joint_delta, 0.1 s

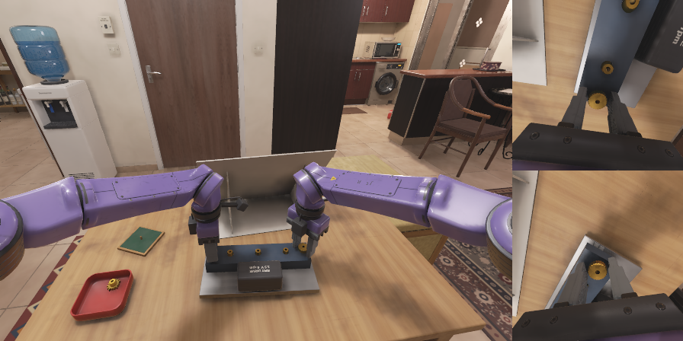R joints 119 20 51 77 100 86 62, 570 -127 69, 0 0 -100, -71 -70 0, 35. L joints 118 22 54 80 97 87 -61, 556 120 69, -1 0 -100, -99 -17 1, 35. Torso joints 574. Base. Camera 126 0 567, 86 0 -50, 0 -100 0

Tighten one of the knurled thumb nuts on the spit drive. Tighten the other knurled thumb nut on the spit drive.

R491508516501480508113500 L505497492502508494891500 B500500500
